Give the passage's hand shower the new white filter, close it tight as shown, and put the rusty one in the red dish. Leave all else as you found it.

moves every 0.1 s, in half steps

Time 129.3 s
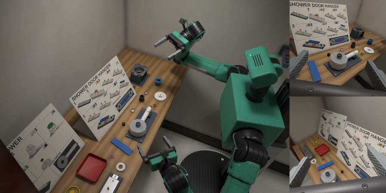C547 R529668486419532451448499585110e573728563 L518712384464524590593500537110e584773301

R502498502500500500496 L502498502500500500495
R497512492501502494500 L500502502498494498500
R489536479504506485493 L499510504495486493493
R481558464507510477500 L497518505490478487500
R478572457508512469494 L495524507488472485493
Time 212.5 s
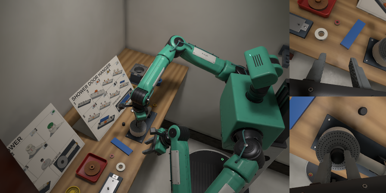C547 R504754437501600500482500598025e552677514 L512741393438577513520500598045e554740303

R500496502500610502500
R500496502500610502500
R500496502498610502500
R500496502498608502500e509470479
R500496502498610502500
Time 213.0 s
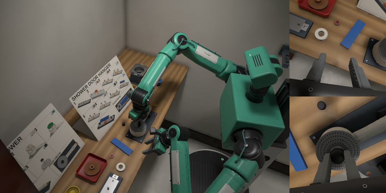C547 R504755437501600500574499567025e554669510 L512741393438577513520500598045e554740303

R500496502498610502500
R500496502498610502500
R500496502500608502500
R501496504500602502500
R501496504500564502500
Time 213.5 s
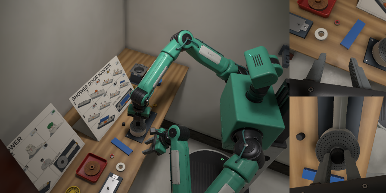C547 R504755437501600500597499474025e558661504 L512741393438577513520500598045e554740303

R501496504500524502500
hold
hold
R501496504500454502512
R500496502502408502500
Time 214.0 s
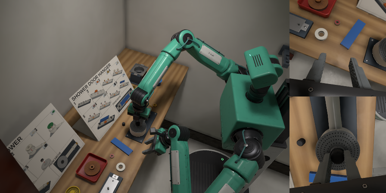C547 R504755437501600500597499476031e558662504 L512741393438577513520500598045e554740303

R502496502502392502500
R504500501502390500500
R504500501502390500500
R502500502500390500500e488532516
R502498502500390500500
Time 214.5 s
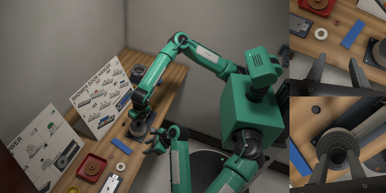C547 R504754437500600500572500570037e554670510 L512741393438577513520500598045e554740303

R502498502502392500500
R504500499502392500500
R502498500500390500500
R502498502500390500500
R503498504500392500500
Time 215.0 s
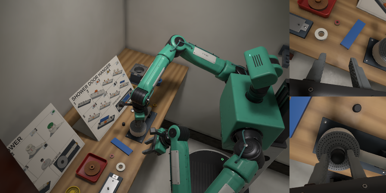C547 R504754437500600500478500598037e552677514 L512741393438577513520500598045e554740303

R502500502500390500500e493524507
R502500500500390500500
R502498502502390500500
R504498501502392500500
R502498502500392500500
